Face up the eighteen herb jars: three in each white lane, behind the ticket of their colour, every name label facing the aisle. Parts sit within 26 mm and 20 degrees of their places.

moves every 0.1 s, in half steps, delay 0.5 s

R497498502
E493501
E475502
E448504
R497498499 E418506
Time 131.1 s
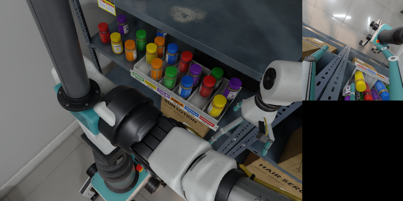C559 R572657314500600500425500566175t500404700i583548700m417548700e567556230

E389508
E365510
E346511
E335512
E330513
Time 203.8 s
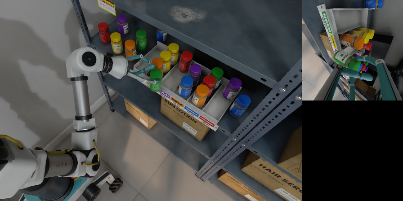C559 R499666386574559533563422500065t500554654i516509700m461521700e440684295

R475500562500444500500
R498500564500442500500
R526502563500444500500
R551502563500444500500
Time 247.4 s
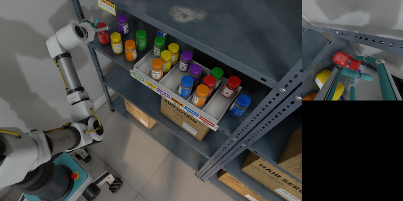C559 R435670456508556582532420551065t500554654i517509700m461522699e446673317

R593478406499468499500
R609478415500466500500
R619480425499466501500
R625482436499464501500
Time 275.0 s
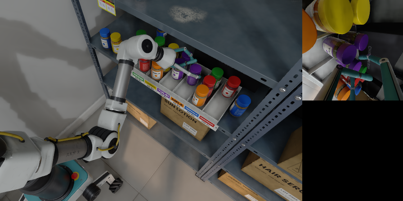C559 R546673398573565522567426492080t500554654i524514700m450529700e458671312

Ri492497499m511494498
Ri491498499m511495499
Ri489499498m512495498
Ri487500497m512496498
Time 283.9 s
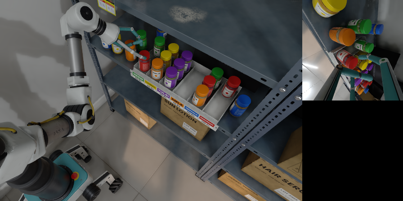C559 R487666419564574519576435495082t500554654i525514699m448530699e434666333

R507530501
R507536501499500501500
R506528503e510506490
R501514501
hold
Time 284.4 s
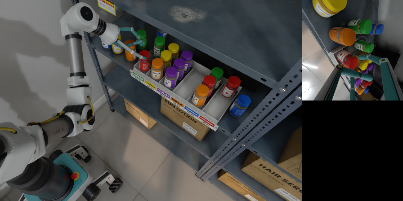C559 R487667419564574519576435495082t500554654i525514699m448530699e434666333

hold
hold
Ri494497500m511494500
Ri494497501
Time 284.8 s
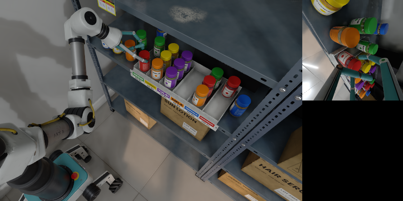C559 R489672419564575518576436495082t500554654i525514699m448530699e435668331

Ri494497501m511494500
Ri494496500m509495500
Ri494496499m509495500
Ri494497499m509495500
Ri491496498m510494499
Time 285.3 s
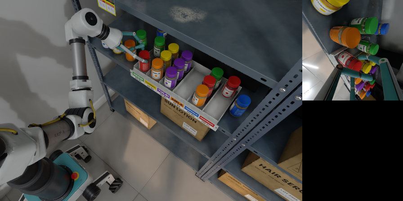C559 R489672419564575518577436495073t500554654i521512700m456525699e435668331

Ri490497498m511494499
R497500500i488498497
Ri487500497m512495499
Ri485501496m512496498
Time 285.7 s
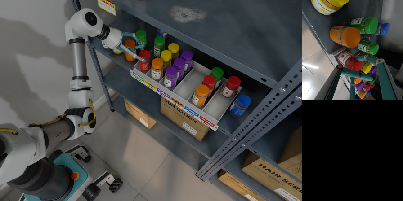C559 R489672419564575518577436495066t500554654i518509700m461522700e435668331

Rm513497498
hold
R499496499
R499480499
R499464499
R497464500
hold
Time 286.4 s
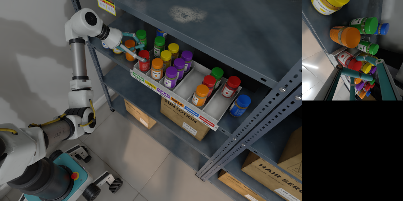C559 R489672419564575518576436495065t500554654i517509700m461522700e435668331

hold
hold
R487490485501494499500
R473484470500488497500
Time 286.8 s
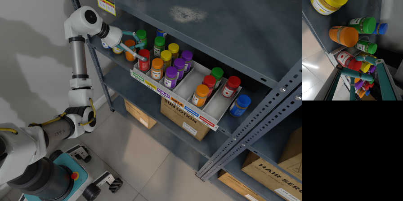C559 R489669419564575518577436495065t500554654i516508700m461522700e436666332

R460484452500482497500
R455488442500480497500
R462496435501476496500
R472500427501474496500e492546427
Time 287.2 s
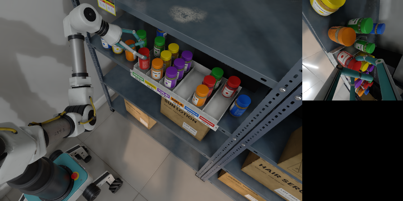C559 R489668419564575519577436496065t500554654i516508700m461522700e436666332

R491504421501474496500e488546418
R511506415501476496500e497544412
R538506409501476496500e519538400
R556508404501474496500e538532391
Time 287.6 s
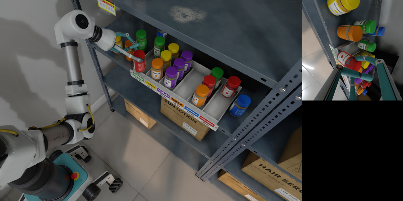C559 R482666410562574527576435505065t500554654i516508700m461522700e434673324

R574506400503474497500e551526381
R584506395501472499500e555518373
R595504392500472497500e559508366
R603502391500470497500e558498363
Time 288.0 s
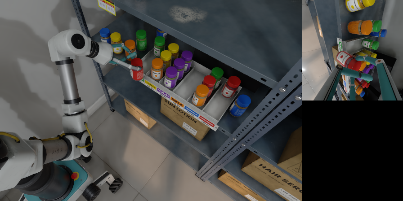C559 R483667396559572537572433515065t500554654i516508700m461522700e433681308

R611500392500470497500e560488362
R615496394501470499500e560478367
R618492396500468500500e562470377
R618490399500468500500
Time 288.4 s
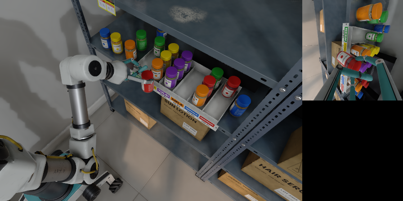C559 R497669379552571548568432527065t500554654i516508700m461522700e442685286

R620488406499468499500
R618488413497468500500
R616486428497468500500
R611484442497470500500e574444465
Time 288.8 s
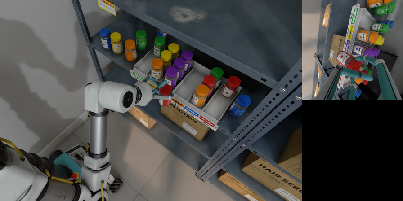C559 R516669361543570557562431539065t500554654i516508700m461522700e452681263

R603486462497472500500
R596486482497474500500
R588488508496476502500
R579492532497478500500
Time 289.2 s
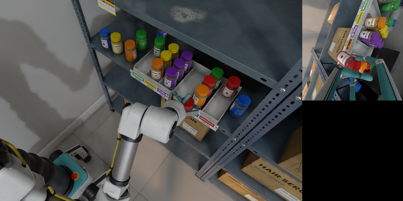C559 R537668346530571563553432551065t500554654i516508700m461522700e464673248

R571496555497482500500
R565502571497484500500
R561506578497486500500
R557512577499488499500
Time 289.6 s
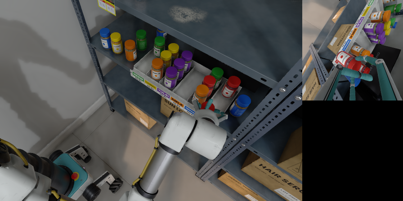C559 R554667342519573566544434560065t500554654i516508700m461522700e477663247

R551516569499492499500
R542516555500494497500
R527514536
R512512519
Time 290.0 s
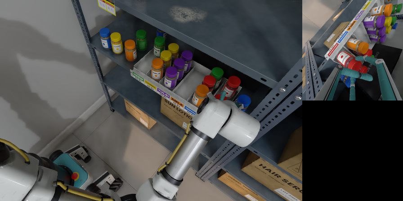C559 R566668353510574566538435566065t500554654i516508700m461522700e490654257

hold
hold
hold
hold
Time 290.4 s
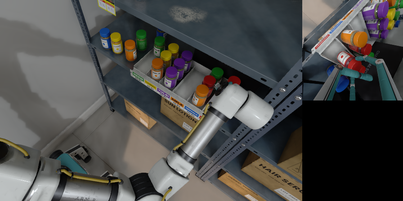C559 R574671363507575566534436568065t500554654i516508700m461522700e495649268

hold
Ri506503500m489506500
Ri505503499
Rm489506500
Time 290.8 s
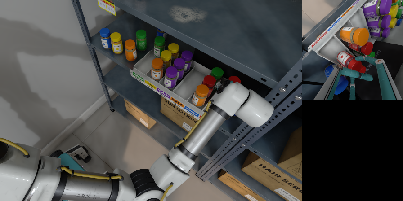C559 R575672364508574566534435568065t500554654i516508700m461523700e495649269

Ri507504500m491506500
Rm496503500
Rm499501500
Ri501501500
hold
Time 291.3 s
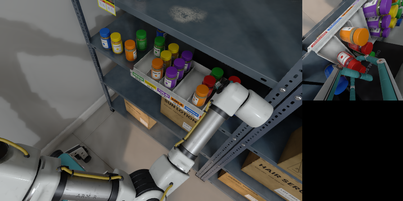C559 R575672364508574566534435568076t500554654i520511699m451528700e495649269

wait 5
R493480493503510500500e493510499
R485468489506520500500
R466464487510532498500
R445468492511540497500
R421480500514546494500
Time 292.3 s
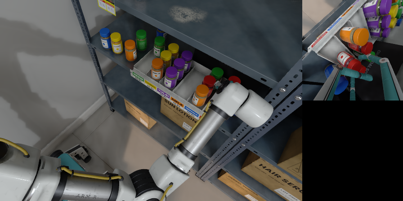C559 R575672364508574566534435568083t500554654i525514699m447531700e495649269

R405486508517548494500
R396496512517546494500
R397500514515542492500
R409504513512534492500
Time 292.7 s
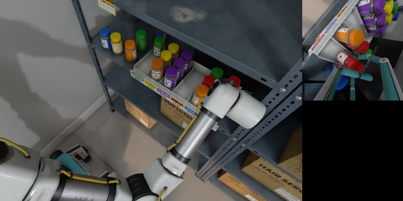C559 R571667362519571567544432559083t500554654i525514699m447531700e489656265

R427504511510526493500
R455502507507516495500
hold
hold
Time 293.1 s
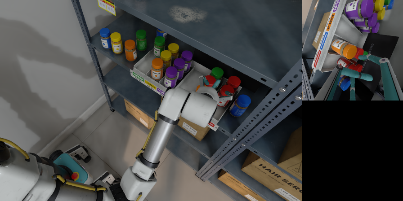C559 R556666364541564565555426539083t500554654i525514699m447531700e472671263

hold
hold
hold
hold
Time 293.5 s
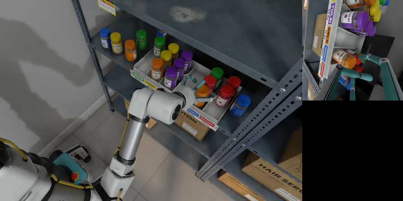C559 R547666366551559563556422528083t500554654i525514699m447531700e462677265

R500516503
R503532508500498497500e483508501
R505538510
R503528508
R502514504
hold
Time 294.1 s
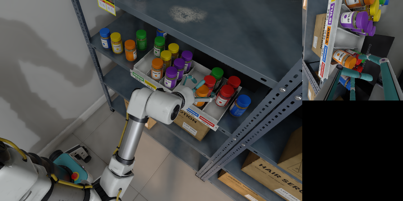C559 R547667366551559563556422528083t500554654i525514699m447531700e462677265

hold
hold
Ri495497501m510494500
Rm511493500
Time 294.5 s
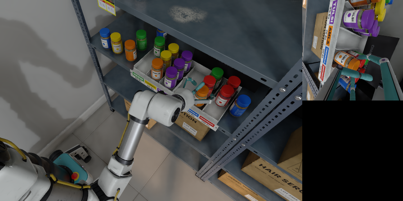C559 R548673367551559563555422529083t500554654i525514699m447531700e459679265

Ri494497501m511493500
Ri493496499m510494499
Ri493496499m510495499
Rm511494499
Ri492497499m511495499
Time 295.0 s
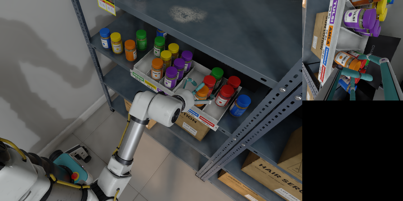C559 R549673367551559563555422529077t500554654i523513700m452528700e459679265

Ri491498499m511495499
Ri489500498m511495498
Ri487500497
Ri485501496m512496498
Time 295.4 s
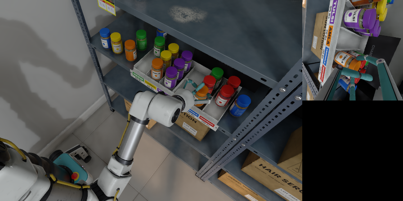C559 R549673367551559563555422528066t500554654i518509700m461522699e459679265

hold
hold
R497498500
hold
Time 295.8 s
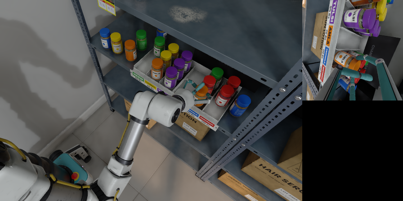C559 R549673367551559563555422528065t500554654i518509701m462521699e459679265

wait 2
R499480501
R499466501
R499464501
R497476500
R496488499
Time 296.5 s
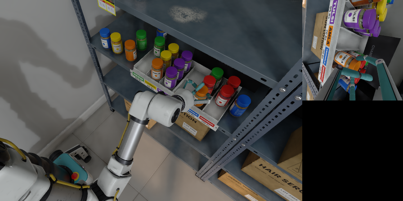C559 R548673367551559563555422529066t500554654i517510700m461522699e459679265

hold
hold
hold
hold
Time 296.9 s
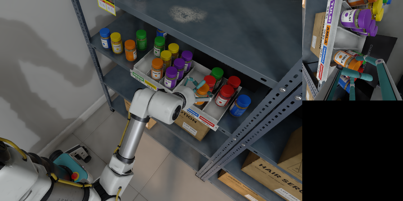C559 R549669367551559563555422529065t500554654i516509700m461521699e461678266

hold
hold
hold
R498480493500494500500
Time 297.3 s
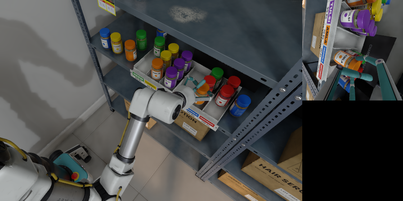C559 R549669367551559563555422529065t500554654i516509700m461521699e461678266

R495466487500486500500
R487456493501480499500
R472462507500474500500
R462470530500470500500
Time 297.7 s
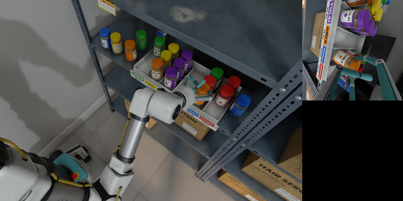C559 R549669367551559563555422529065t500554654i516509700m461521699e461678266

R461478548500468500500
R471490566500466500500
R487502578500466500500
R510512586500466500500
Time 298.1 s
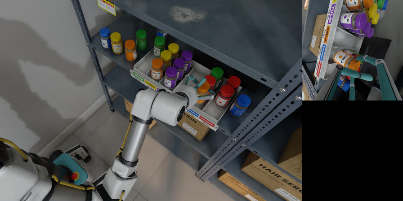C559 R547663367544559568552422534065t500554654i516509700m461521699e466675263

R527520588500468500500
R546526583503470500500
R552534576503472500500
R555536564501476499500
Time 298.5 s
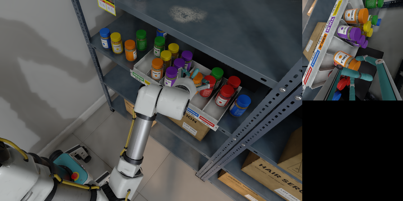C559 R541661378530559575545422544065t500554654i516509700m461521699e472671265

R547534552501482499500
R532526536500488500500
R515518522
hold
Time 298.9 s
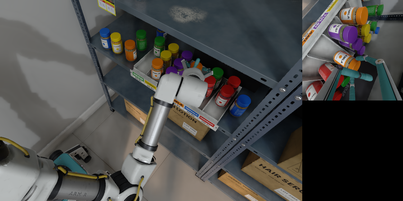C559 R547666393515559580536422551065t500554654i516509700m461521699e481665274

R497502503
hold
hold
hold
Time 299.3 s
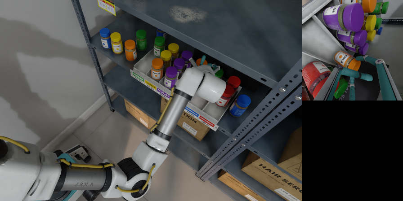C559 R554672400507559581531422554065t500554654i516509700m461521699e486660281

hold
hold
hold
Ri506503500m489506500
Ri505503499
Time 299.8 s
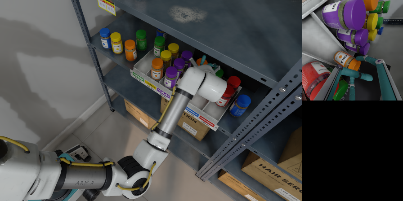C559 R554673401507559581531422554065t500554654i516509700m461521699e485660281

Rm489506500
R496498499i507504500m489506500
Ri505503500m495504500
Ri503502500m499502500
hold
Rm502500500
hold
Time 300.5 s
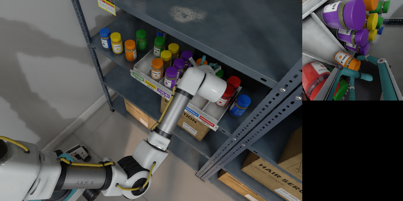C559 R554673401507559581531422554077t500554654i521512699m450527699e485660281

hold
R494482495499508499500e494506503
R485470489496516499500
R464460489494526500500
R443460491493534502500
R418466497493540502500
